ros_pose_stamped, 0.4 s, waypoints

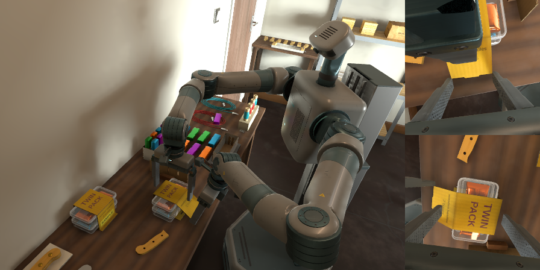R 598 196 91, 0 0 -100, 87 -50 0, 128. L 500 253 41, 24 -14 -96, -50 -87 0, 83. Camera 604 943 833, -10 -83 -56, -99 7 8
right_pose: {position: {x: 0.5975, y: 0.1964, z: 0.0910}, orientation: {x: -0.865, y: -0.501, z: 0.000, w: 0.002}}
right_gripper: {position: 0.1276}
left_pose: {position: {x: 0.5002, y: 0.2533, z: 0.0406}, orientation: {x: 0.957, y: -0.255, z: 0.134, w: 0.035}}
left_gripper: {position: 0.0833}

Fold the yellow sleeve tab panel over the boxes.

right_pose: {position: {x: 0.5970, y: 0.1976, z: 0.0580}, orientation: {x: -0.866, y: -0.501, z: 0.000, w: 0.002}}
left_pose: {position: {x: 0.5003, y: 0.2529, z: 0.0456}, orientation: {x: 0.957, y: -0.256, z: 0.134, w: 0.035}}
left_gripper: {position: 0.1043}
